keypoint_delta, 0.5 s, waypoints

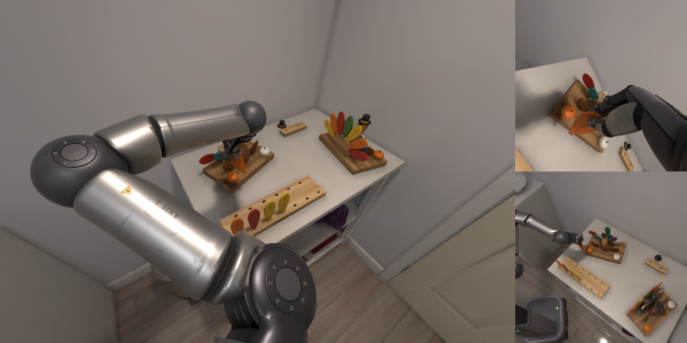R -71 399 470, 11 99 11, -67 -1 74, 1, tips 13 31 105, 20 44 106, 6 45 106, -8 36 46. Base. Head -78 45. Camera 1455, 0 71 71, 100 0 0

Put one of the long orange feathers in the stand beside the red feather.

R345514541539478561542477551t502516494i498491496m499492496r500500500
